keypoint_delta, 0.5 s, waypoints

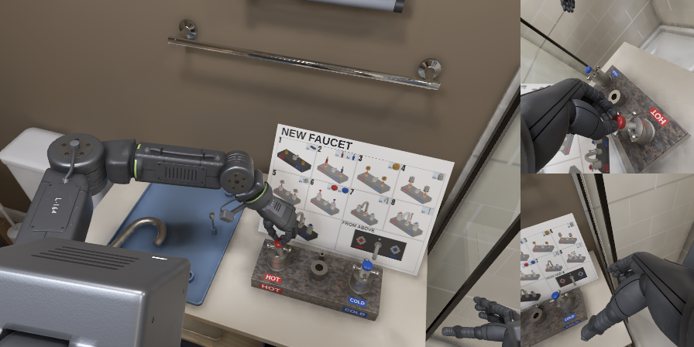R 345 625 272, -53 65 54, 81 18 56, 81, tips 13 -10 103, 18 89 104, 3 90 105, -11 90 102, -24 88 86. L 50 735 501, 3 100 7, -93 0 36, 3, tips 13 -32 104, 20 -48 105, 5 -46 105, -8 -34 55, -18 -33 50. Base. Camera 885, 1 72 69, 100 -1 0

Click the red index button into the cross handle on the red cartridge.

R500500500 L501509499504501499496501502t500500501i500501500m500499500r500501500l500501500 B500500500
